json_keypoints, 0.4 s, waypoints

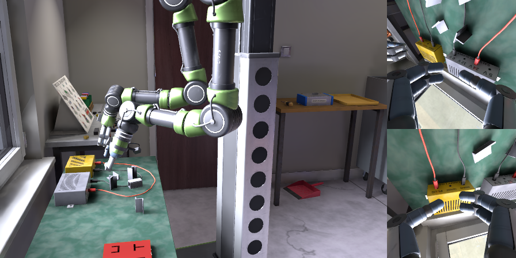R 385 -368 113, 33 15 -93, 7 98 19, 25, tips 0 -22 129, 12 21 131, -12 21 131. L 386 -120 128, 32 -62 -71, 30 78 -55, 25, tips 0 22 130, 12 -21 131, -12 -21 130. Base. Camera 498 1211 610, -31 -91 -26, -95 32 0
{"right": {"points": [345.8, -386.5, 225.1, 383.6, -390.2, 109.0, 386.8, -345.8, 117.5], "thumb": [0.0, -21.6, 129.3], "index": [11.5, 21.1, 130.9], "middle": [-11.5, 20.6, 130.7]}, "left": {"points": [347.4, -45.9, 214.1, 392.6, -102.7, 116.0, 379.0, -138.2, 140.8], "thumb": [0.0, 21.6, 129.6], "index": [11.5, -21.1, 130.5], "middle": [-11.5, -20.7, 130.4]}, "base": [0.0, 0.0, 0.000]}

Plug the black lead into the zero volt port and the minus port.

{"done": true}
